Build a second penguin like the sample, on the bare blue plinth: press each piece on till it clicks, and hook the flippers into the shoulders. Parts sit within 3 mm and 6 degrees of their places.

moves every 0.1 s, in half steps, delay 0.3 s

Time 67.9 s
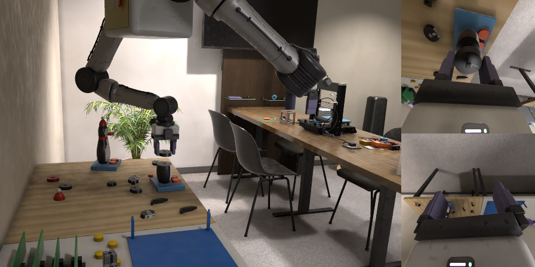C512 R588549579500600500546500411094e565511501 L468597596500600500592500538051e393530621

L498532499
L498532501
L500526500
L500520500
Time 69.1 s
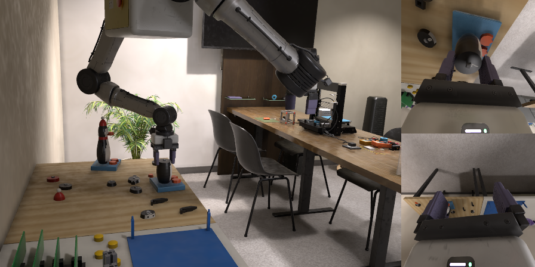C512 R588549579500600500546500411094e565511501 L468606596500600500593500538051e395532620

L500514500
L500504500500500500510
L500502500
L500500500
hold
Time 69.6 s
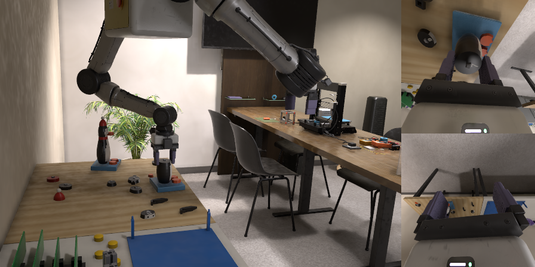C512 R588549579500600500546500411094e565511501 L468606596500600500593500538051e395532620

L500494500
L496472501500502500500
L485448506500506500500
L447446519500512500500
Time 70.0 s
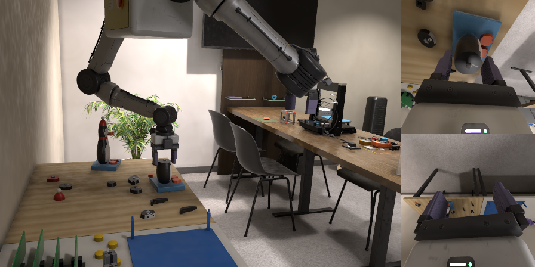C512 R588549579500600500546500411094e565511501 L468606596500600500593500538061e395532620

L409464532500518500500
L392508537501520502500
L400550535500522500500
L420586527500522500500e480474518
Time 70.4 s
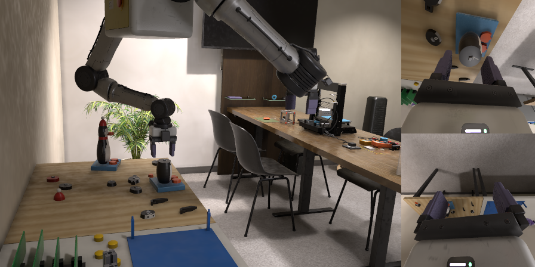C512 R588549579500600500546500411094e565511501 L461597598500600500595500532061e386523628

L436600523500520500500e498498501
L456592515500516500500
L470572511500514500500
L485540504
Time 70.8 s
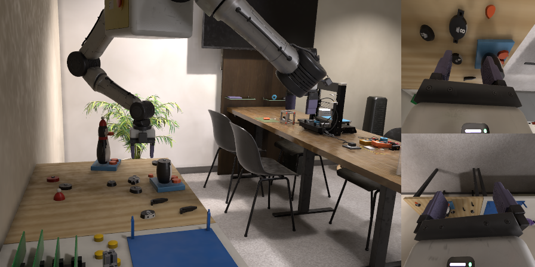C512 R588549579500600500546500411094e565511501 L442609605500600500599500517061e381516634

L494514502
hold
hold
L501516502
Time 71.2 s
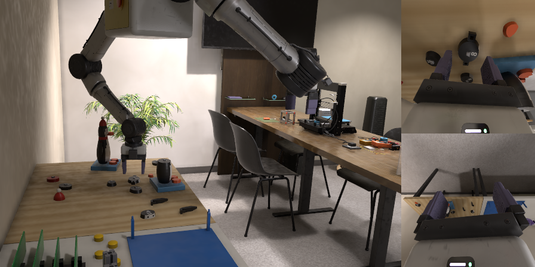C512 R588549579500600500546500411094e565511501 L436621607500600500600500509061e383519633

L501532504
L502536501
L500528500
L500520500
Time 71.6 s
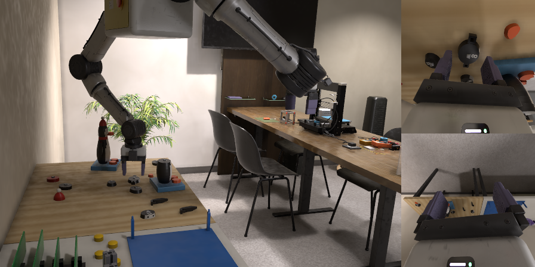C512 R588549579500600500546500411094e565511501 L436625607500600500600500509061e384520632

L501512502500502500460
L500506500500502500460
L498502501500500500460
hold
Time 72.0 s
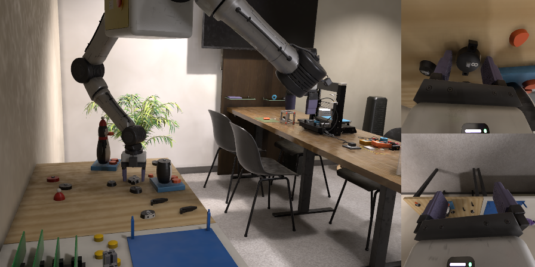C512 R588549579500600500546500411094e565511501 L436629607500600500600500509061e387522630

L500500500500500500460
L500500500500500500460
L500494500500500500490
L502468499500496500490
